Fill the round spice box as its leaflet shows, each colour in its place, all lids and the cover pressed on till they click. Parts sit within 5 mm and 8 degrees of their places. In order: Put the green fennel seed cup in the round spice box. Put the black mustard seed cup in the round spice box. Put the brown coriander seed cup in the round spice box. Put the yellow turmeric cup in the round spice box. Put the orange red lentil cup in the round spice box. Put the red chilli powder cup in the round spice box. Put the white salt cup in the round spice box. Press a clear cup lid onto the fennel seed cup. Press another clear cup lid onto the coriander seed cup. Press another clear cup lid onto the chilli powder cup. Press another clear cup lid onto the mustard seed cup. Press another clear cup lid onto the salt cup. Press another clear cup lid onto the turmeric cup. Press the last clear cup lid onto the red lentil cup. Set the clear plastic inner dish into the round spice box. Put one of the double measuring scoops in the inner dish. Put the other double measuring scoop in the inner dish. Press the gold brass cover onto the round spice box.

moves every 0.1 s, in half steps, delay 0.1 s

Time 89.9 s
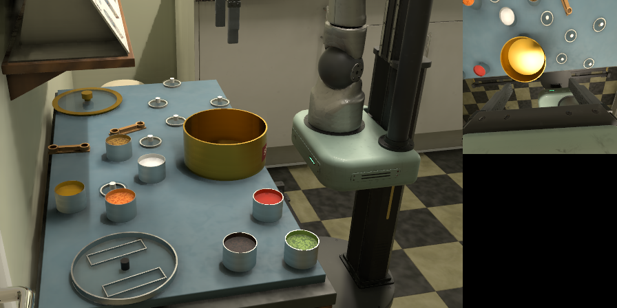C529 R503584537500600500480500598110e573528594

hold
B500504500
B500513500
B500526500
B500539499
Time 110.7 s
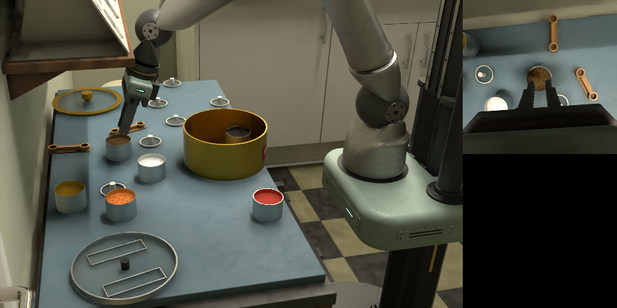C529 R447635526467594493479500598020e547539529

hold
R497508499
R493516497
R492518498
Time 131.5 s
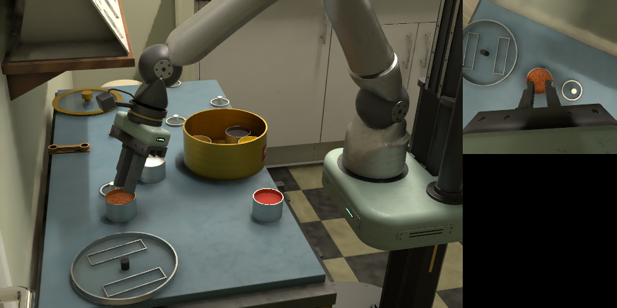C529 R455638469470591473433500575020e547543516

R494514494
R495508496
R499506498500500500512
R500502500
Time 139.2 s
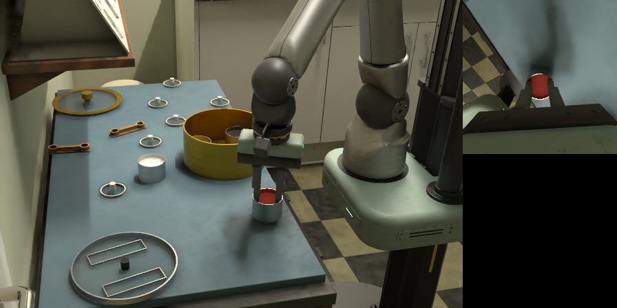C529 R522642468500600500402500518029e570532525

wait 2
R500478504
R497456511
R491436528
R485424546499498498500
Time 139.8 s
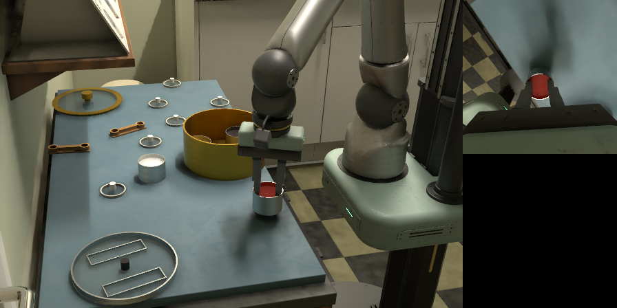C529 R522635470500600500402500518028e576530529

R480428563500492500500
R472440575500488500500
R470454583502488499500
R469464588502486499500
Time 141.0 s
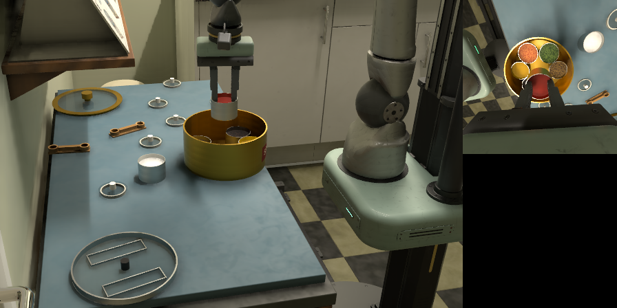C529 R500616525501600500400501493029e584528539

R480512540
R487510524
R493504511
hold
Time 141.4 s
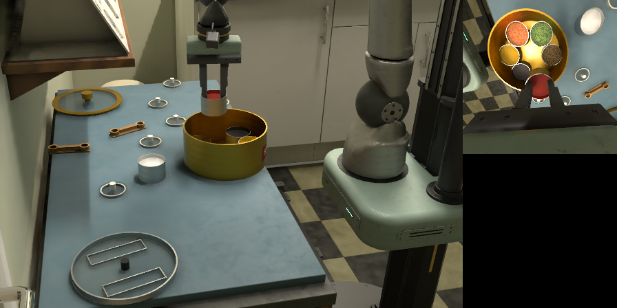C529 R496619533500600500400500493029e580529539

hold
hold
hold
R501514497
R499528498500498500500
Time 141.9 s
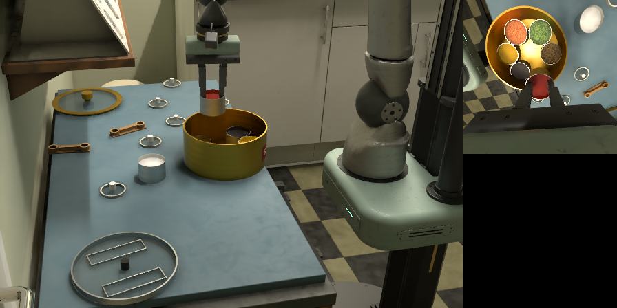C529 R496619533500600500400500493029e580529539

R498536501
R499538503
R500540500
R500540500
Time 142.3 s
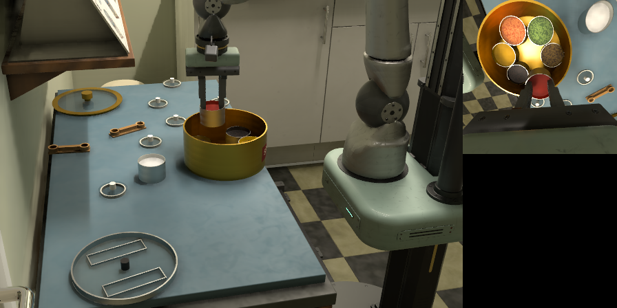C529 R496627533500600500400500492029e576529539

R500540500
R500538500
R500536500
R500530500
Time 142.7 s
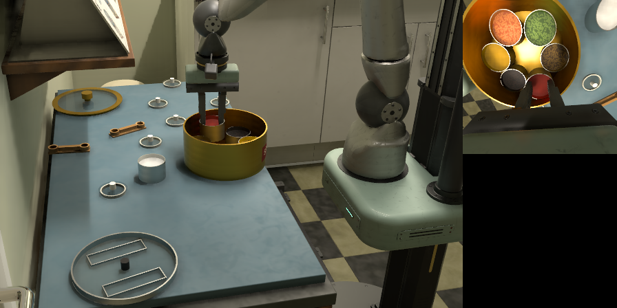C529 R496636533501600500400501492029e572530538

R500520500
R500514500
R500508500
hold
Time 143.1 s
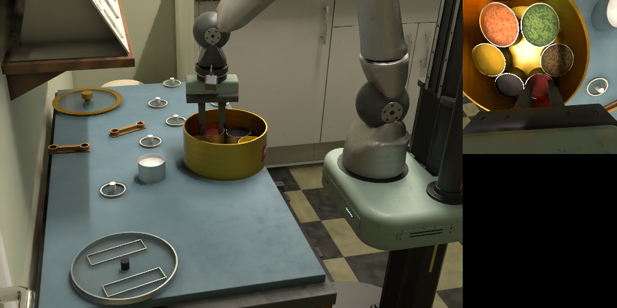C529 R496641533500600500400500492028e570530538

R500502500500500500491
hold
hold
hold
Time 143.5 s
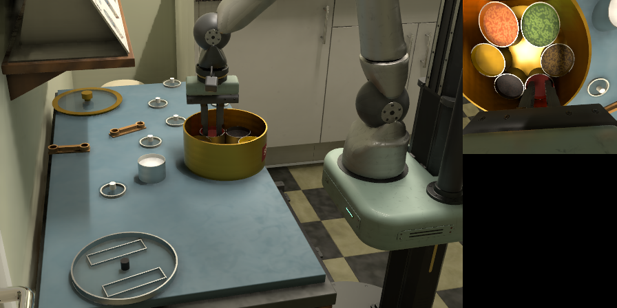C529 R496641533500600500400500492019e570531538

hold
hold
R500480496
R498458489498502501500
R490440476496508500500
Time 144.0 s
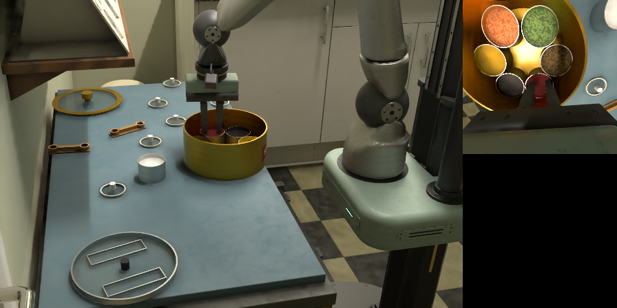C529 R495636532500600500400500493019e572530538

R475432462493516500500
R456440449490522499500
R441458444488526500500
R427484441488526500500
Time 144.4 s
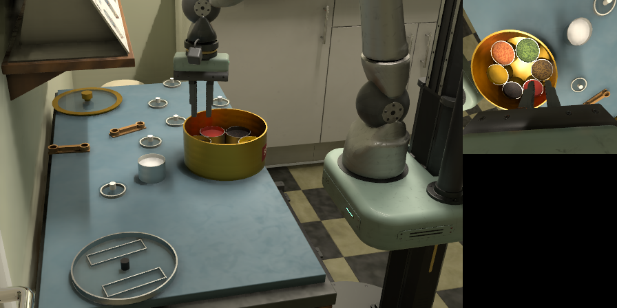C529 R486623522499600493400500509019e570531537

R426504439489526502500
R430524442488526503500
R439538448488522503500
R450542460492516502500
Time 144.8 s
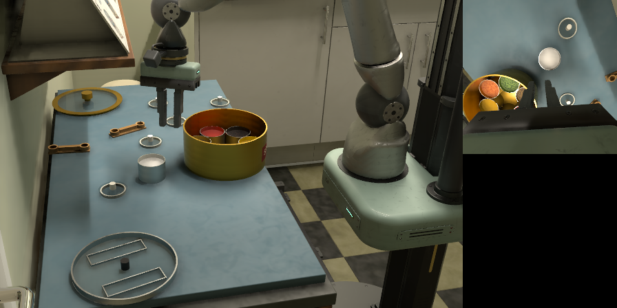C529 R471628509496599485404501527019e555535533

R464540468497508502500e463518478
R479530477
R487522487
R495510496
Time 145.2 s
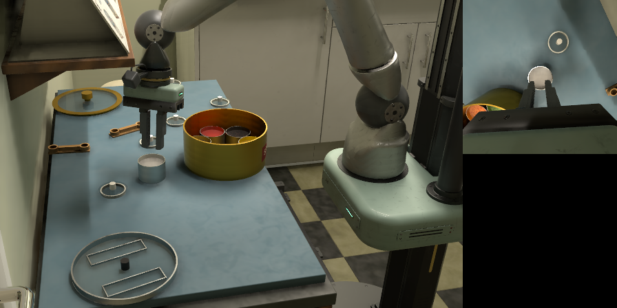C529 R465635504495599484405501531019e549539529

hold
hold
hold
R499510498
R500518496
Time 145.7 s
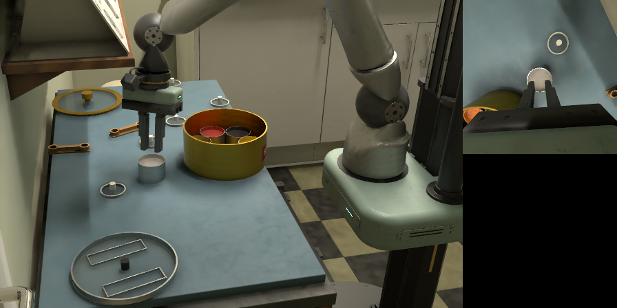C529 R465636503495598483405500531019e548539529

R500522496
R500520496
R498518497
R499514498
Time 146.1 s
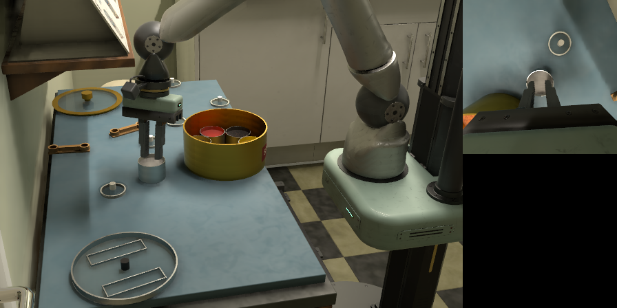C529 R465640502495598483405500531019e546540528

R500510500
R500506500500502500512
hold
hold
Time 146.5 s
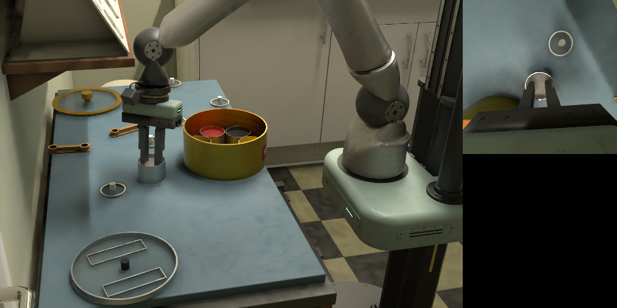C529 R465642502495598483405500531029e546540528

hold
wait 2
R500476500
R502450499
R514430496500502500500
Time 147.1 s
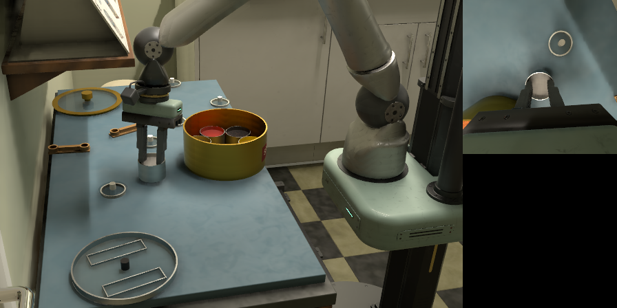C529 R465636502495598483405500531028e548539528

R526424494500508500500
R549424501500518500500
R569430515500524500500
R582442528500528500500
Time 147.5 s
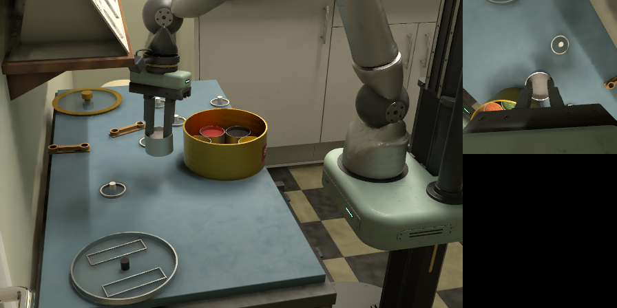C529 R473622502493598484409500541028e563533532

R588458538500530500500
R589474547500530500500
R586488554501526497500
R568506552501518497500
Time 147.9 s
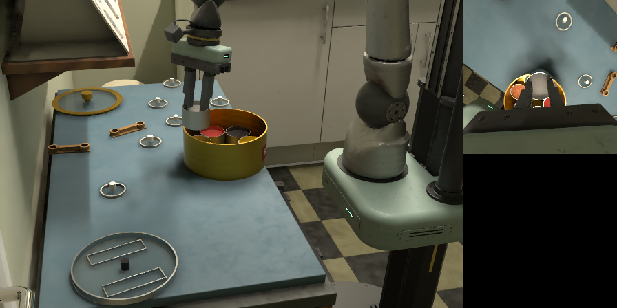C529 R495613513489598486421500562028e586528540

R551520546500510500500
R529522534
R515518521
R504512511
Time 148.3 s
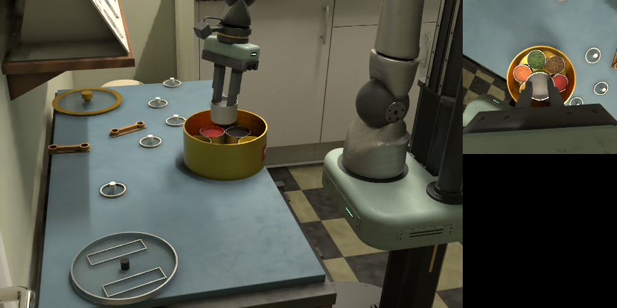C529 R502617520488598487424500565028e593528542

hold
R500500500
hold
R500502500
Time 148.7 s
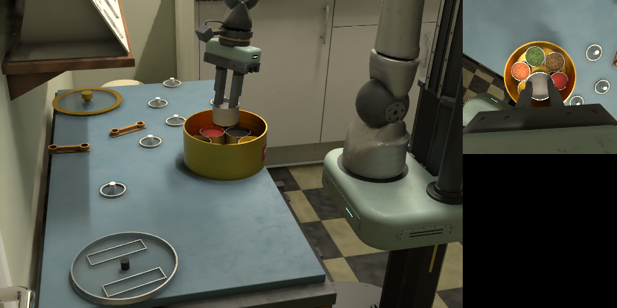C529 R503618521488598487424500565028e593528542

R499514498
R499526498
R499536498
R500540500
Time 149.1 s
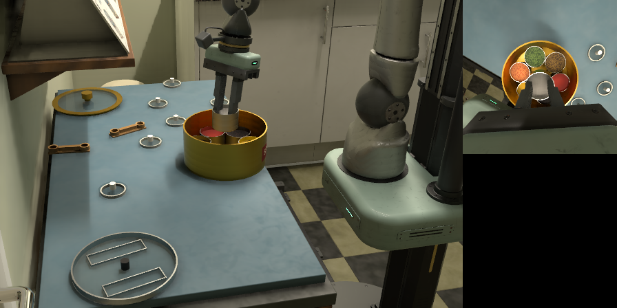C529 R502624521488598487424500565028e590528542

R500540500
R500538500
R500540500
R500538500
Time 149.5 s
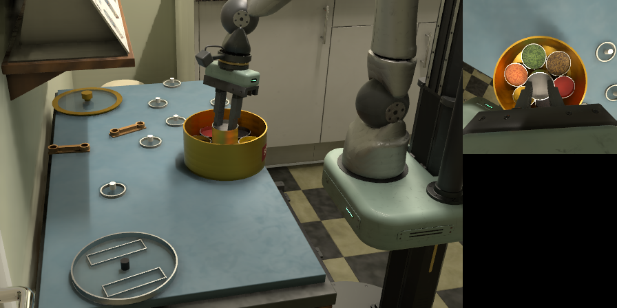C529 R502633521488598487424500565028e586528540

R500534500
R500530500
R501522502
R501514502
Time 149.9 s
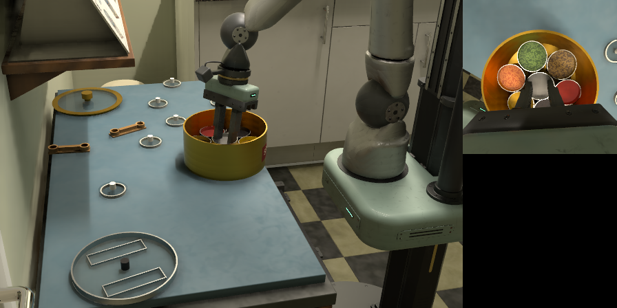C529 R502640521488598487424500565028e582529539

R500508500
hold
hold
R500502500500500500492
hold
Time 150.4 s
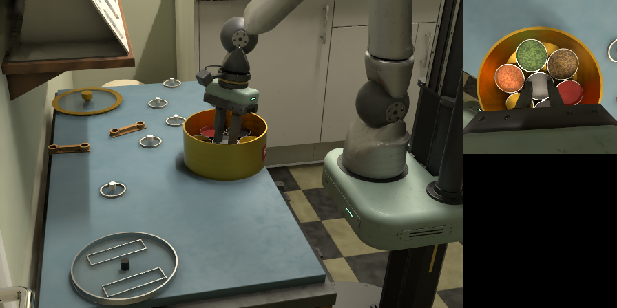C529 R503640521489598487424500565028e581529539

hold
hold
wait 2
R495480496
R488456491500502500500
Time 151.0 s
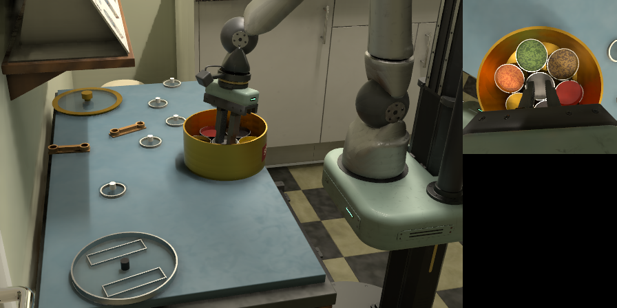C529 R503640521489598487424500565020e582529539

R473440481498510501500
R454436469495518503500
R435448457494524506500
R422468451493530509510
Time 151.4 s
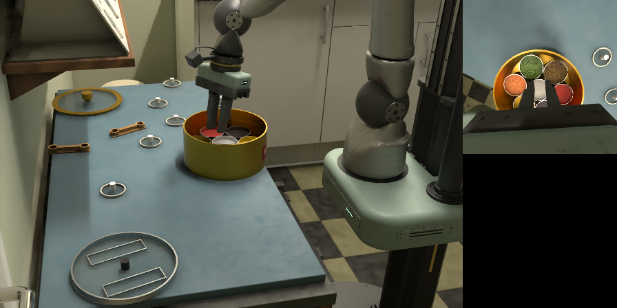C529 R492626514484598486433500574020e581529538

R415490448493532509500
R414506446493532509500
R415522448494532510500
R418532449494530510500
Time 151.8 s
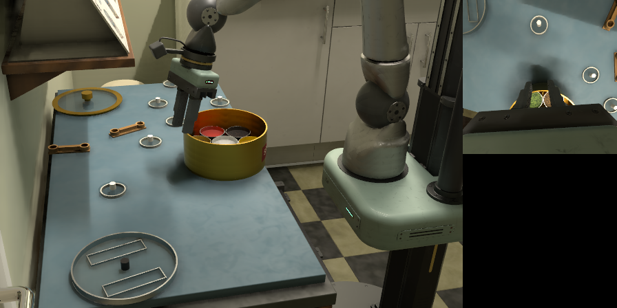C529 R476626504476596486451500587030e567531532

R422538451496526509500
R428542457498518508500
R441540463499510505500
R453536472
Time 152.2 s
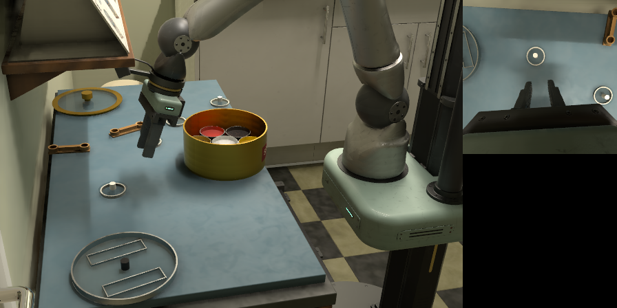C529 R459634493468594489466500594030e553538523

R468528482
R479518489
R491508496
hold
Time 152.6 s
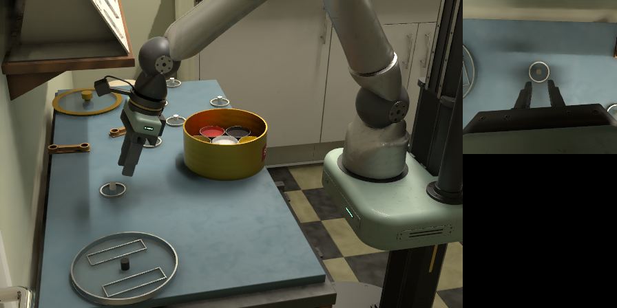C529 R453639490468594489467500594030e547541521

hold
hold
R491512496
R481522492
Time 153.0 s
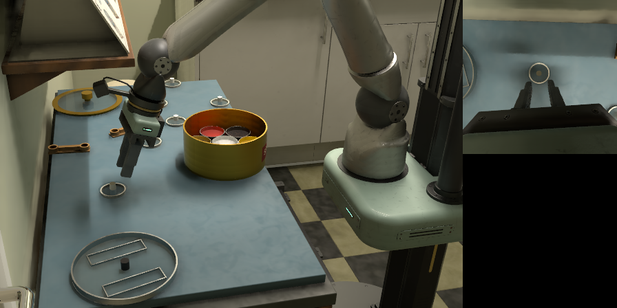C529 R452640489468594489467500594030e546542520

R479524492
R480522493
R483520494
R488516496
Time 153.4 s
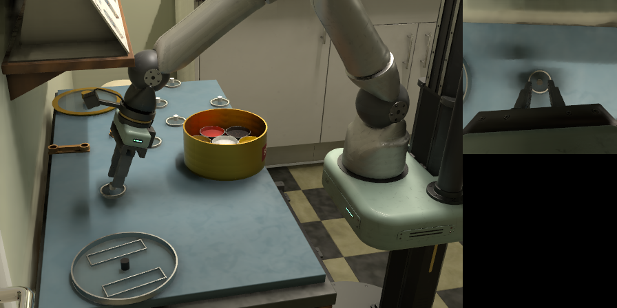C529 R447646488468594489467500594030e541545518

R492508498
R495504499
hold
R500500500
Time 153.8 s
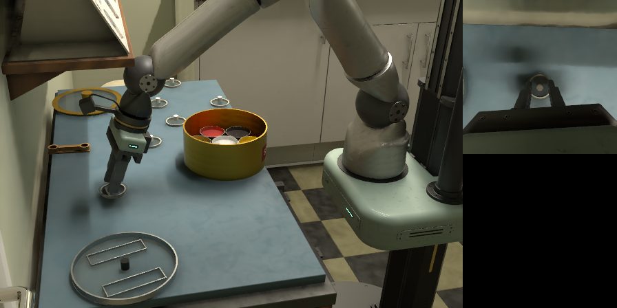C529 R446647487468594489467500594030e540546518

R500502500500500500470
hold
hold
hold
hold
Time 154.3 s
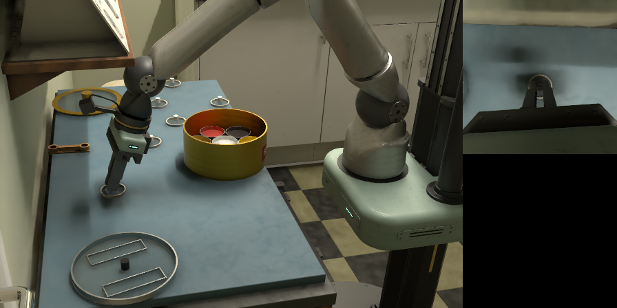C529 R446647487468594489467500594011e540546518

hold
R517484506
R536468513
R560454522500504500500
R576448529499508498500
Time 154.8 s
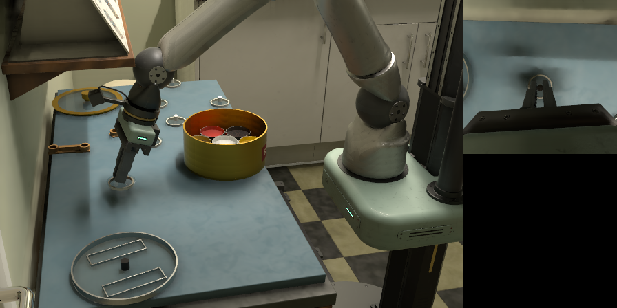C529 R454641490467594489468500595011e548541521

R582440535499508498500
R578438542502510499500
R576436545502510499500
R576436545501510497500
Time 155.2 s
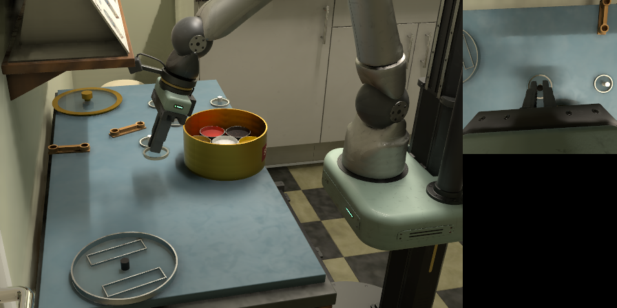C529 R472627499466594491475500597011e568531530

R573448547499508498500
R572464543500506500500
R570494531
R561526517
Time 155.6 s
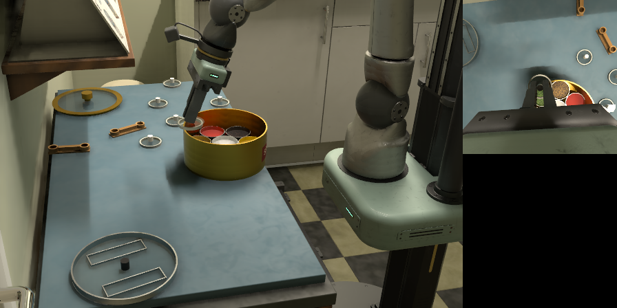C529 R488620508466594492479500598011e586528539

R544546507
R526552501
R511546498
R503532498
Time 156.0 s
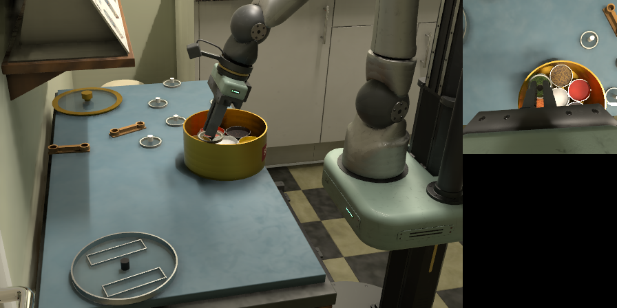C529 R494630509466594493479500598011e587528540

R500514500
R500504500
hold
hold
R500508500
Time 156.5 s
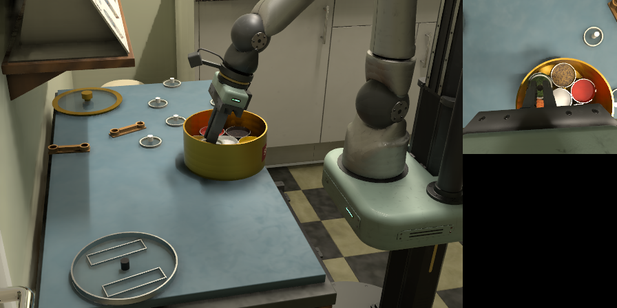C529 R494632509466594493479500598011e586528539

R499516498
R499516498
R500514500
R500514500
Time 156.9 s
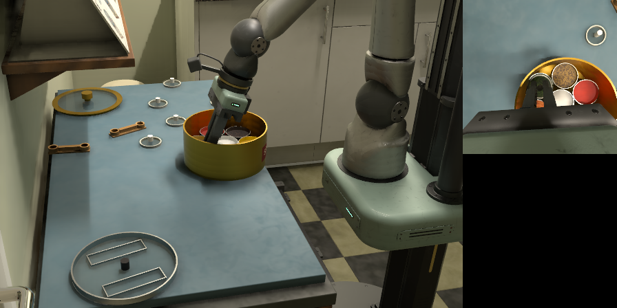C529 R494636509466594493479500598011e584528538

R498514501
R500512500
R500512500
R500512500
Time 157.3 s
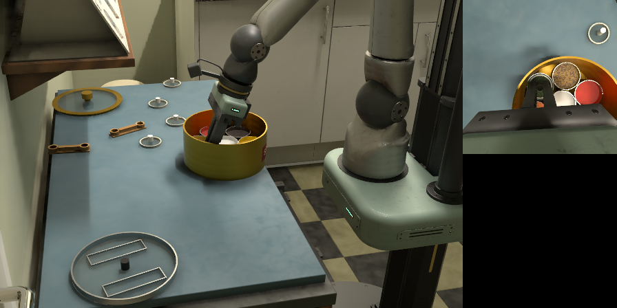C529 R494637509466594493479500598011e582528537

hold
R500506500
R500500500
R500494500
R500488500
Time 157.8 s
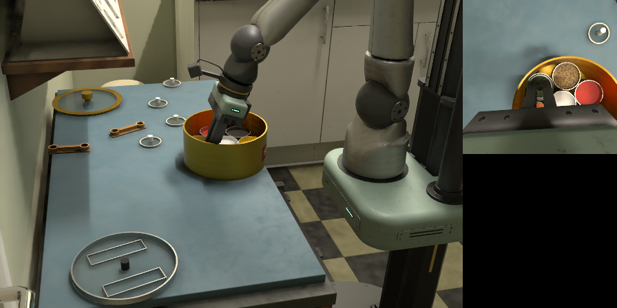C529 R494637509466594493479500598011e583529538

R500488500
hold
hold
hold
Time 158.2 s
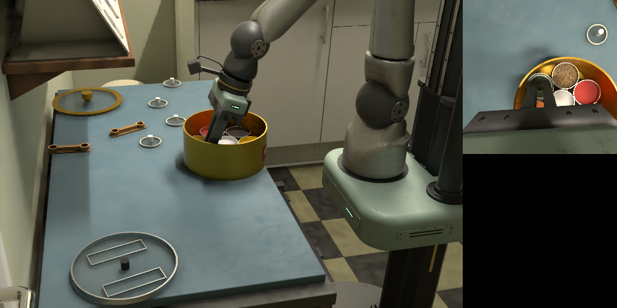C529 R494636509466594493479500598011e584528538

R500506500
R500510500
R500508500
R501504502500500500514
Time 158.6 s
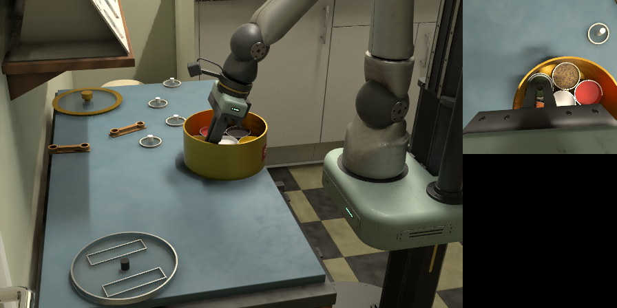C529 R494637509466594493479500598015e583528537

R500502500500500500510
hold
hold
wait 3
R499478505
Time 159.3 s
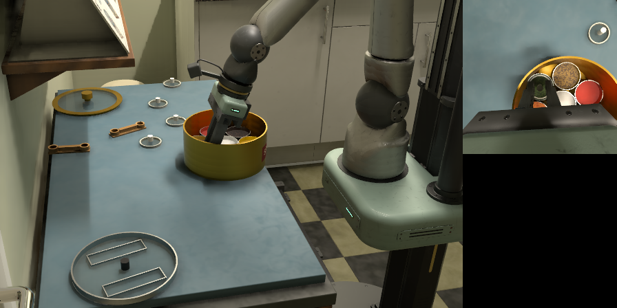C529 R494637509466594493479500598021e582528537

R492456514501500497500
R476446530502500492500
R455448546503500489500
R440464555503500486500
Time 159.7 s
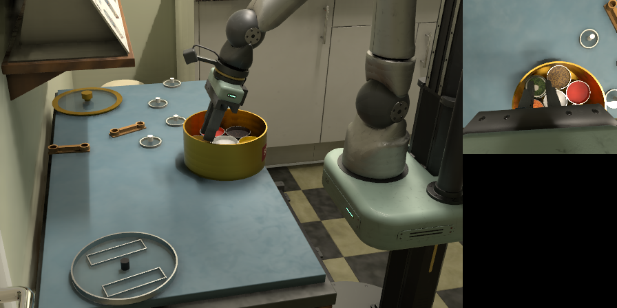C529 R490628513470595494479500598021e583528539

R430484563503500482509
R424502564503500482500
R424514564504500484500
R429528561504500484500e400532473
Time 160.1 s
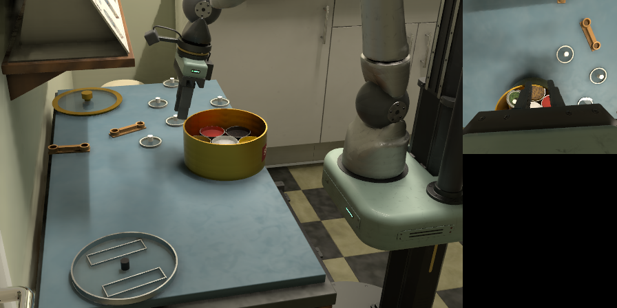C529 R475625527483598496479500598030e565532534

R434540558504500484500e402538480
R449548544504500491500
R466550532502500496500
R484540516
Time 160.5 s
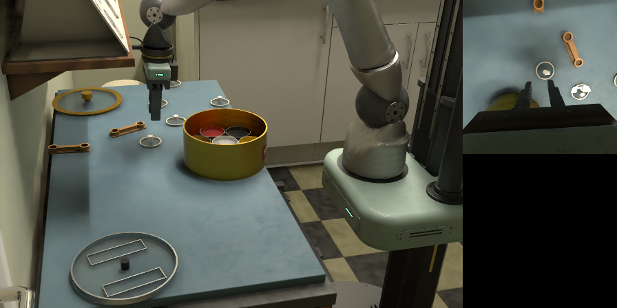C529 R461636539493600499479500598030e547539531

R496530505
R501514502
R500504500
hold
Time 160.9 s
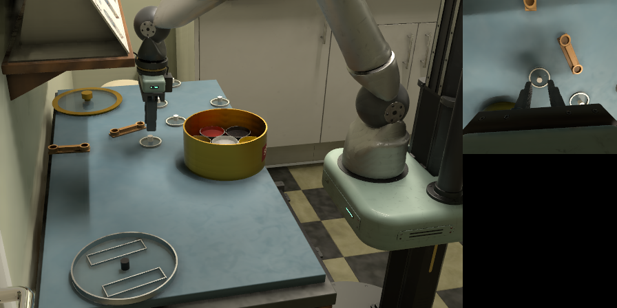C529 R460640540493600499479500598030e545541531

hold
R499512498
R499522498
R497528499
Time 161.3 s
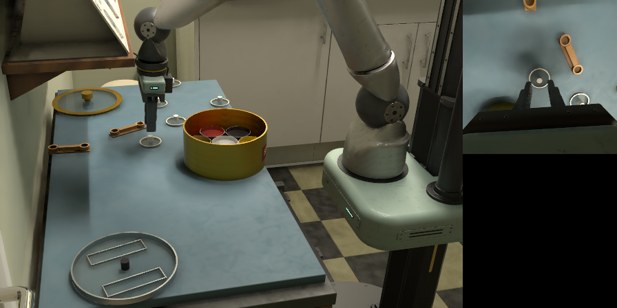C529 R460641540493600499479500598030e544541531

R499526498
R499522498
R500516500
R500510500
